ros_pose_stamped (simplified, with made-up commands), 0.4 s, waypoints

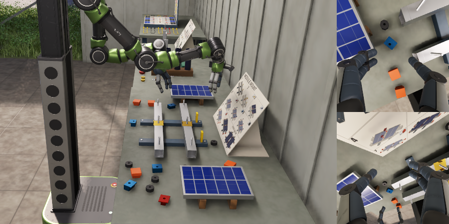R 698 -63 196, 0 0 -100, -46 -89 0, 71, tips 0 -45 146, 12 43 147, -12 43 147. L 445 114 116, 30 -21 -93, -47 -88 5, 69, tips 0 44 145, 12 -42 147, -12 -42 147. Base. Camera 338 -1837 845, 6 91 -41, 100 -5 5
right_pose: {position: {x: 0.6983, y: -0.0630, z: 0.1956}, orientation: {x: 0.972, y: -0.237, z: 0.001, w: 0.001}}
right_gripper: {position: 0.0708}
right_thumb: {thumb_x: 0.0000, thumb_y: -0.0445, thumb_z: 0.1456}
right_index: {index_x: 0.0115, index_y: 0.0432, index_z: 0.1468}
right_middle: {middle_x: -0.0115, middle_y: 0.0434, middle_z: 0.1469}
left_pose: {position: {x: 0.4453, y: 0.1145, z: 0.1159}, orientation: {x: 0.955, y: -0.233, z: 0.172, w: 0.066}}
left_gripper: {position: 0.0691}
left_thumb: {thumb_x: 0.0000, thumb_y: 0.0438, thumb_z: 0.1455}
left_index: {index_x: 0.0115, index_y: -0.0423, index_z: 0.1471}
left_middle: {middle_x: -0.0115, middle_y: -0.0424, middle_z: 0.1469}
base: {forward: 0.0000, left: 0.0000, turn_left: 0.000}

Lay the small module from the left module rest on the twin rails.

right_pose: {position: {x: 0.6994, y: -0.0637, z: 0.1941}, orientation: {x: 0.972, y: -0.237, z: 0.000, w: 0.001}}
right_gripper: {position: 0.0705}
right_thumb: {thumb_x: 0.0000, thumb_y: -0.0443, thumb_z: 0.1456}
right_index: {index_x: 0.0115, index_y: 0.0437, index_z: 0.1466}
right_middle: {middle_x: -0.0115, middle_y: 0.0431, middle_z: 0.1469}
left_pose: {position: {x: 0.4460, y: 0.1143, z: 0.1156}, orientation: {x: 0.955, y: -0.232, z: 0.171, w: 0.066}}
left_gripper: {position: 0.0696}
left_thumb: {thumb_x: 0.0000, thumb_y: 0.0441, thumb_z: 0.1455}
left_index: {index_x: 0.0115, index_y: -0.0427, index_z: 0.1471}
left_middle: {middle_x: -0.0115, middle_y: -0.0428, middle_z: 0.1469}
base: {forward: 0.0310, left: -0.0324, turn_left: 0.142}
